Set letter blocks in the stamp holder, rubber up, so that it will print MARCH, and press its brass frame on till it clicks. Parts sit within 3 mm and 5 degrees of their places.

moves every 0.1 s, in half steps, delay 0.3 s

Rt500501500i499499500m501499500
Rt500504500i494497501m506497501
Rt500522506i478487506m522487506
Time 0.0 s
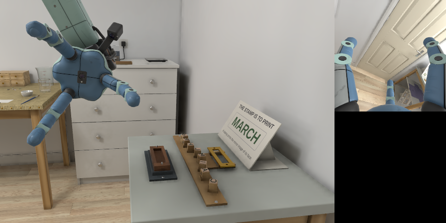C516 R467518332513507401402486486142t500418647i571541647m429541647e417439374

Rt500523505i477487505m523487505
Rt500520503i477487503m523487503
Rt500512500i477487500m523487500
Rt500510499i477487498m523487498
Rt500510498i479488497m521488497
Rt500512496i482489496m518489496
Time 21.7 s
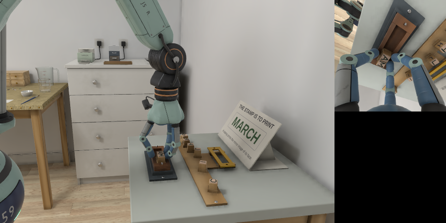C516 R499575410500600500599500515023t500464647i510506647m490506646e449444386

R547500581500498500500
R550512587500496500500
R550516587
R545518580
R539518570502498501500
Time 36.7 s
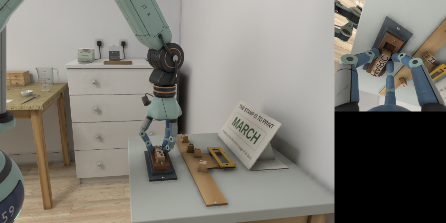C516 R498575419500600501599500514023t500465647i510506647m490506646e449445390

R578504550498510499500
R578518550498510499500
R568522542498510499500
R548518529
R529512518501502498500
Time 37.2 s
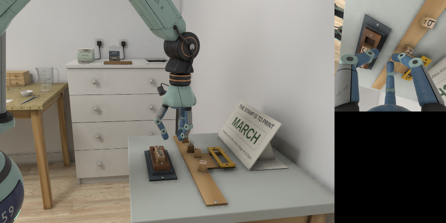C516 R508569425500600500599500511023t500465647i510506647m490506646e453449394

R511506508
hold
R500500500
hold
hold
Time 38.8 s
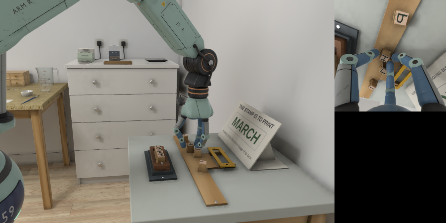C516 R522579433500600500600500503023t500465647i510506647m490506646e463462400

Rt500506500i495497500m504497500
Rt500505500i496498499m504497500
Rt500506500
R500498500t500505498i492495495m507496496
R500486500t500510496i486492491m513493491
R498472499t500514494i481489486m518490486
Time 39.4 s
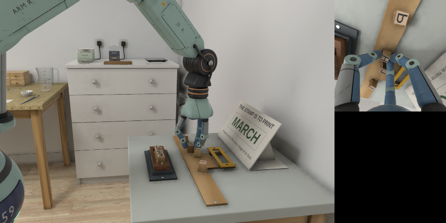C516 R522579433500600500600500503014t500471647i506504648m493504647e463462400

R487450495500498500500
R468438487500494500500t500515495i480489487m517490488
R437454477500490500500
R410480469500488500500
R406500467499488502500t500514494
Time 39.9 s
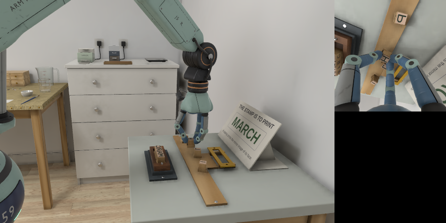C516 R521573433500600500600500504010t500473646i505503647m495503646e460458398

R418508471501488503500
R447518480
R475524491499498502500
R492518498
hold
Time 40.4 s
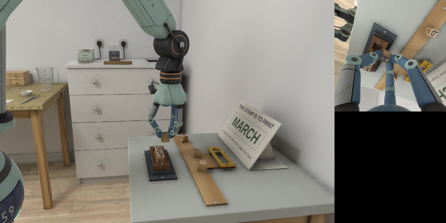C516 R500568426501600500599499514010t500473646i505503647m494502646e447444392

hold
hold
R501502498
R500504496502498501500
R501506494504496502500
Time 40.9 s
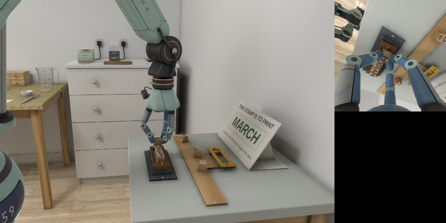C516 R497571425500600500599500515010t500473646i505503647m494502646e447444392

R501508494
R499512497502498501500
R498512499
R500512500
R500512500
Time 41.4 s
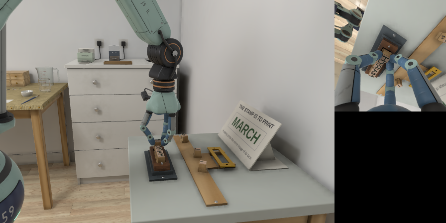C516 R497573423499600502599501517010t500473646i505503647m494502646e448444392

R500508500
hold
hold
Rt500489501i504502500m498503500
Rt500486502
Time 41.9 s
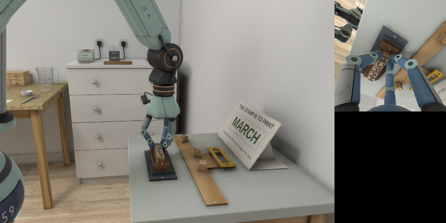C516 R497576423499600502598501517010t500473646i505503647m494502646e450446392

Rt500486502
Rt500486501m499501500
Rt500489500
Rt500491499
Rt500492498
hold
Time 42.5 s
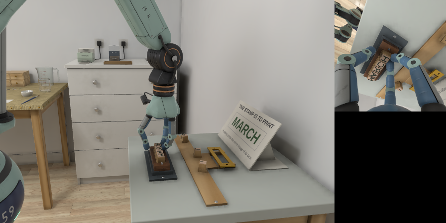C516 R497576423499600502598501517027t500454648i508504647m492505646e450446392

hold
R501490498
R504476500
R522464501
R545460502
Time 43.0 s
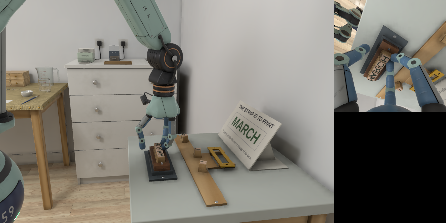C516 R497576423499600502598501517034t500444646i508504647m492505646e450446392

R571476500500502500500
R591496500
R600508500498502499500
R603510500
R598512499498502499500
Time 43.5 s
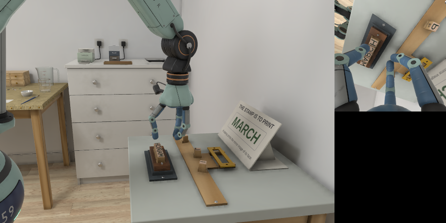C516 R508568423499600502599501517034t500444646i508504647m492505646e450446391

R597514498499504497500
R591518500
R580518500499502497500
R556514501
R534508500
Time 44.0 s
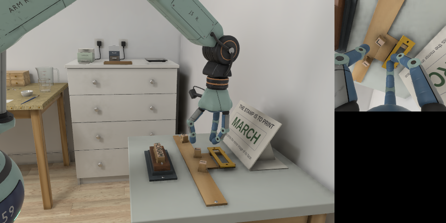C516 R535571422499600501599501514034t500444646i508504647m492505646e465462394

R516504500
hold
hold
hold
R500504500
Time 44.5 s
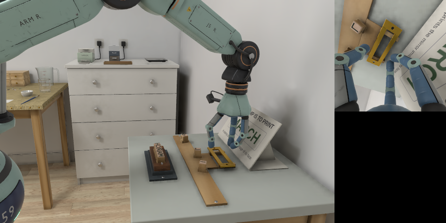C516 R546574422499600500599501514034t500444646i508504647m492505646e472474395

R498510499
R497520501
R497526501
R500530500
R500530500
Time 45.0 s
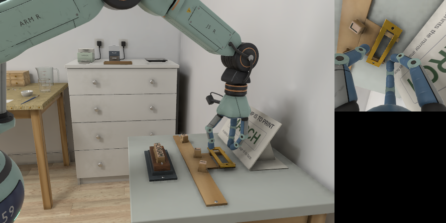C516 R546575422500600501599500514034t500444646i508504647m492505646e472474395

R500522500
R500514500
hold
hold
hold
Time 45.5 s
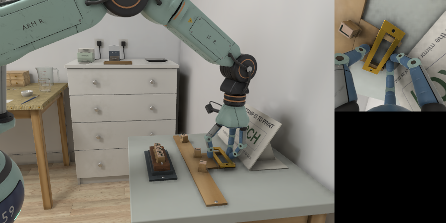C516 R546582422500600501599500514034t500444646i508504647m492505646e474477395

Rt500506500i495498499m504498500
hold
Rt500506500i496498500m504498500
Ri494497496m506497496
Rt500513499i484491489m515491489
Rt500522497i476486480m523487481
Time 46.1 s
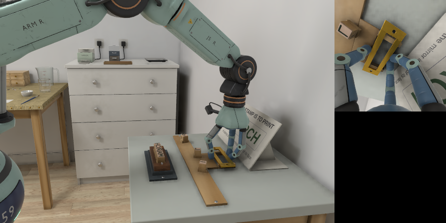C516 R546582422500600501599500514029t500448646i507504648m493504647e474478396

R500490500t500524496i475486479m524487480
R500478500t500525495i474486479m525486480
R500458500
R494442499498500499500
R469440494499500497500
R442450489501500494500
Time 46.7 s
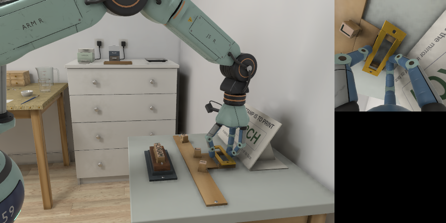C516 R546580422500600500599500514025t500450647i505502646m495502645e474477395

R417466484502500492500
R405482482502498492500
R401492480501498494500
R403494481499500493500
R400492482499500493500
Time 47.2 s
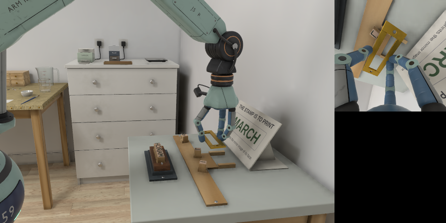C516 R535567420505600501599495514024t500450646i505503646m495503646e463459392

R405494482501498494500
R422508484502500496500
R442522489501500498500
R469526494
R488522498499500502500
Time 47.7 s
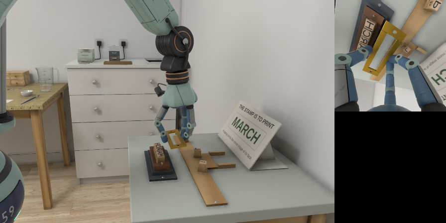C516 R511566416512599502598488515024t500450646i505503646m495503646e446441387

R498512499
hold
hold
hold
R500502500501500503500
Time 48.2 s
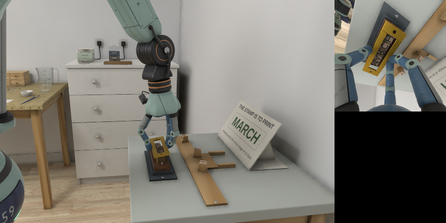C516 R500571415514599502598486515024t500450646i505503646m495503646e444440387

R500506500503498504500
R500508500503498504500
R500508500
R500506500
R500506500
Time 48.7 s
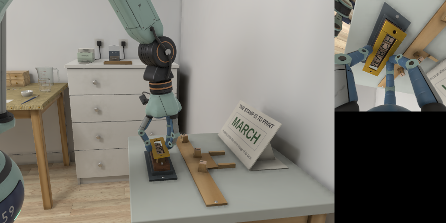C516 R500572415512599503598488516024t500450646i505503646m495503646e445441387

R500504500
R500502500
R502502501498500504500
R504504502498500508500
R504506502499500515500
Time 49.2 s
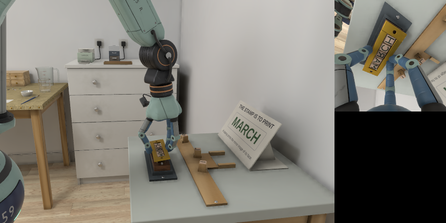C516 R500573415511599504598488516024t500450646i505503646m495503646e446442387

R504508502498500520500
R504510502498500517500
hold
hold
R498498499500500500500
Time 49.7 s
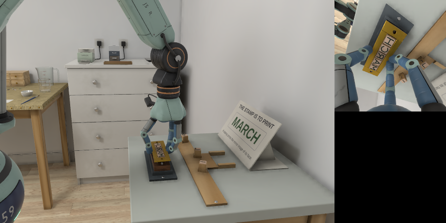C516 R501575415500600502599500516024t500450646i505503646m495503646e450445388

hold
R500500500
R502504501
R502508501
R501510498
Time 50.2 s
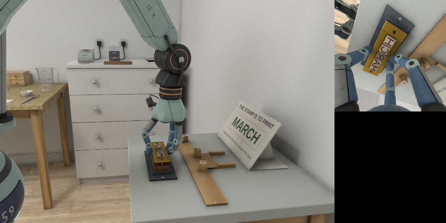C516 R501576415498600502599502516024t500450646i505503646m495503646e451446389

R501508498
R500504500
hold
hold
Rt500508499i484491488m516491489
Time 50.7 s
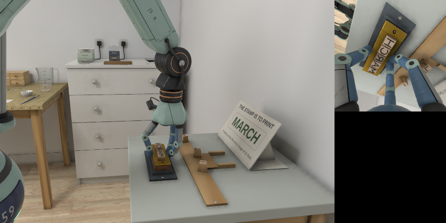C516 R501578415498600502599502516024t500450646i505503646m495503646e453447389

Rt500482498i506503500m495504500
Rt500481498
Rt500481497i505504500m495504500
Rt500492500i506504500m494504500
Rt500499502i506504501m493504501
Rt500504502i507505501m492505501
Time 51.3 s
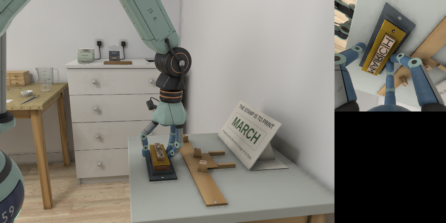C516 R501578415498600502599502516038t500437645i508504645m492504645e453447389

Rt500505501i507504501m493504501
Rt500503501
hold
Ri501501500
hold
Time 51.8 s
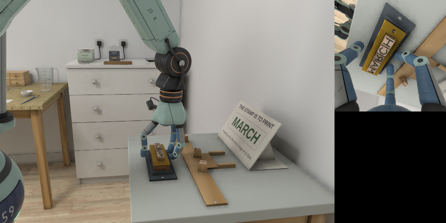C516 R501578415498600502599502516056t500432646i517510646m482510646e453447389

R498500499t500513500i502501500m498501500
R496490500499500497500t500519500i502501500
R494478499497502494500t500517499
R492476498497502494500t500512499
R489482499500500496500t500512500
R489490499t500512500
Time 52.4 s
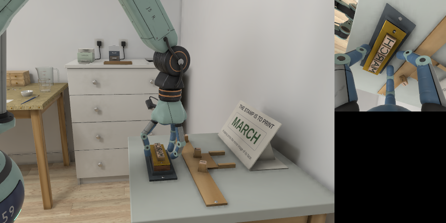C516 R501577415499600501599501516053t500445647i521512647m479512646e452446389

R489496499501500498500t500512500
R492500498t500512500
R492502498t500502500i497498499m503498499
R494504499t500507497i488493495m512493495
R496504500t500503499i498499499m502499499
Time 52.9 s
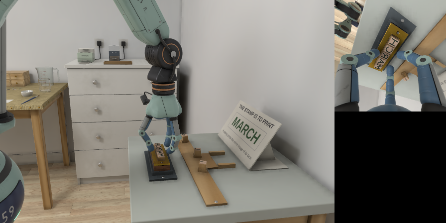C516 R498573414503600501599497515039t500467646i521512647m478513646e447443388

R497506501t500510497i492495496m508495496
R498508499t500500502i507504503m493504503
R500508500t500501500i500500501m500500501
R500508500t500498502i508505503m493504503
R500508500
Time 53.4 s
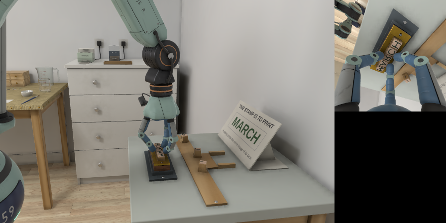C516 R497574414503600501599497515020t500477644i514508643m486508643e447442388

R500508500i504503501
R500510500
R500512500t500498502
R500516500i502501501m498501501
R502518501t500497502
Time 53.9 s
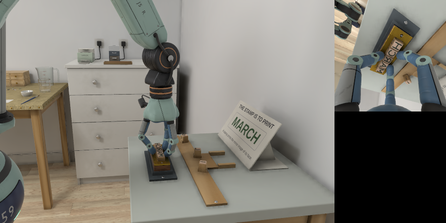C516 R496575414502600501599497515031t500477646i521512646m480512646e448443388

Rm497501501
Rt500496502
hold
Rt500495502i503500501m496502501
R500514500t500489502i508504501m491505501
R500504500t500474501i521511500m478512500
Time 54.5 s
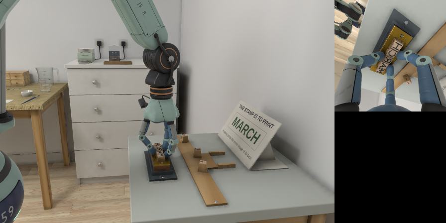C516 R496575414502600501599498515031t500477646i520512646m480512646e449444388

R500490500t500457500i535520499m465520499
R498462499502500496500t500454497i545526494m455526494
R498438499506500497500t500466498i535520497m466520497
R496438498518500496500t500484501i519511500m481511500
R495452497529500498500t500497502i505503502m495503502
R496460495534500496500t500499500
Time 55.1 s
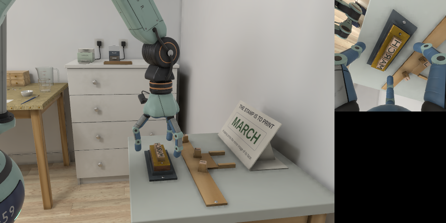C516 R496570414504600502599496515125t500429646i561535645m439535645e446441387

R496462495537500495500t500499500m502499502
R493462496537500495500
R493464496537498495500
R491464495537498495500
R490464497537500495500m501500500
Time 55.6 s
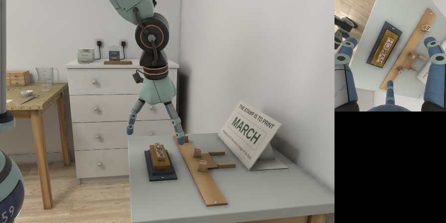C516 R495557414508595529598488513142t500418647i572541646m428541646e435433378

R490464497535500494500
R490464497535498494500
R489464496537498495500
R490464497535500494500
R492468498525500496500
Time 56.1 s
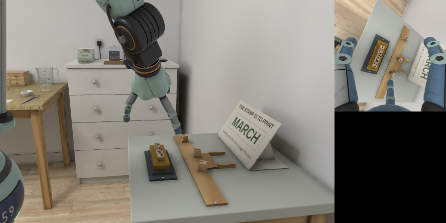C516 R493547414513580558597479508142t500418647i571541646m429541647e429430371

R492474498514498499500
R494484499
R497496501503500499500
R500500500
hold
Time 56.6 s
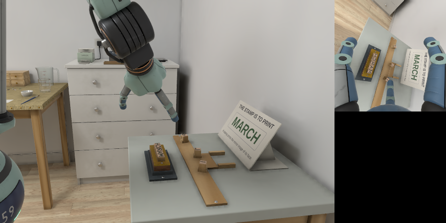C516 R490538413515565575596474503142t500418647i571541646m429541647e427429368

hold
hold
hold
hold
hold
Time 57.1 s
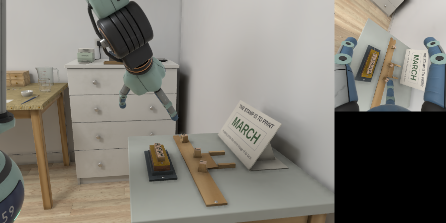C516 R490538413515564575596473503142t500418647i571541646m429541647e426429368

hold
hold
hold
hold
hold
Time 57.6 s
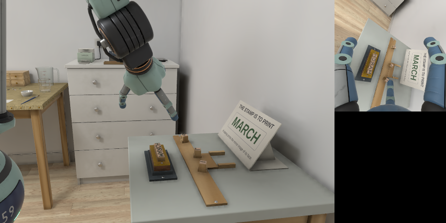C516 R490538413515564575596473503142t500418647i571541646m429541647e426429368

done
